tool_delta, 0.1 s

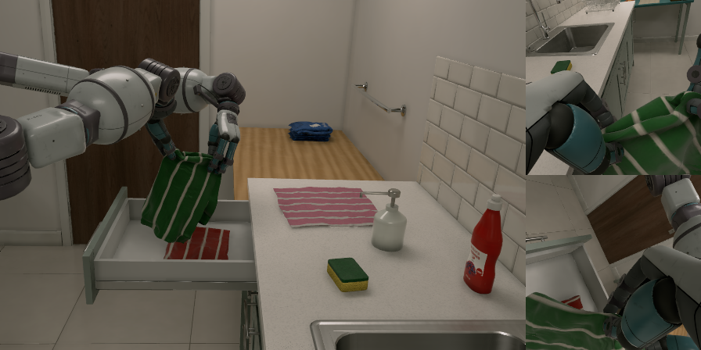R -234 400 1287, 34 93 16, -47 2 88, 0, tips 22 49 151, 29 69 154, 6 69 153. L -124 451 1344, -34 92 -21, -50 1 87, 1, tips 22 -49 151, 30 -70 154, 6 -70 153. Base. Camera 1503, 2 33 94, 100 -5 0

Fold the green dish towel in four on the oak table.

R503500503502495508501t501506498i500494498m500499499 L501491494497488507499t500494498i500505498m500502499 B500500500
